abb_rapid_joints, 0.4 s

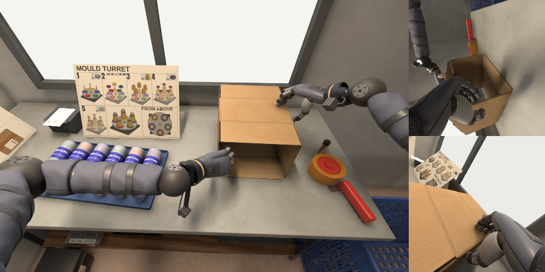R joints 63 51 -56 81 91 -47 -19, 670 -248 978, 20 25 -95, 77 56 31, 58, tips 15 10 124, 21 83 125, 4 83 126, -12 84 122, -28 86 109. L joints 62 34 -94 117 -3 -45 7, 521 -17 885, 85 -1 -53, -1 100 -3, 24, tips 15 -26 125, 21 -66 126, 4 -65 126, -12 -67 122, -28 -70 109. Torso joints 679. Base. Head 4 46. Camera 131 5 1391, 70 4 -72, 6 -100 0
T_ROB_R: MoveAbsJ [62.6,51.1,-55.8,81.1,91.0,-46.6,-18.6], vmax, fine, tool0;
T_ROB_R: g_MoveTo 58.1;
T_ROB_R: Set_thumb [14.9,10.3,124.4];
T_ROB_R: Set_index [20.9,83.2,125.4];
T_ROB_R: Set_middle [4.0,83.5,125.7];
T_ROB_R: Set_ring [-12.3,84.1,121.8];
T_ROB_R: Set_little [-28.1,86.1,108.9];
T_ROB_L: MoveAbsJ [61.9,34.3,-94.0,116.8,-2.6,-44.9,6.8], vmax, fine, tool0;
T_ROB_L: g_MoveTo 23.9;
T_ROB_L: Set_thumb [14.8,-26.5,124.7];
T_ROB_L: Set_index [21.2,-65.6,125.6];
T_ROB_L: Set_middle [3.8,-65.1,125.7];
T_ROB_L: Set_ring [-12.3,-66.9,121.7];
T_ROB_L: Set_little [-27.6,-69.9,109.4];
Set_torso [678.7];
Set_base [0.0,0.0,0.0];
Set_head [3.5,45.8];

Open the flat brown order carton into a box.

T_ROB_R: g_MoveTo 57.8;
T_ROB_R: Set_thumb [14.9,10.5,124.4];
T_ROB_R: Set_index [21.4,83.2,125.4];
T_ROB_R: Set_middle [4.0,83.4,125.7];
T_ROB_R: Set_ring [-12.3,84.3,121.8];
T_ROB_R: Set_little [-28.0,86.1,108.9];
T_ROB_L: MoveAbsJ [61.5,33.6,-93.7,113.0,-2.8,-41.7,6.8], vmax, fine, tool0;
T_ROB_L: g_MoveTo 7.6;
T_ROB_L: Set_thumb [14.9,-34.4,124.7];
T_ROB_L: Set_index [21.2,-56.2,125.7];
T_ROB_L: Set_middle [3.7,-55.5,125.8];
T_ROB_L: Set_ring [-12.3,-58.8,121.7];
T_ROB_L: Set_little [-27.7,-60.9,109.4];
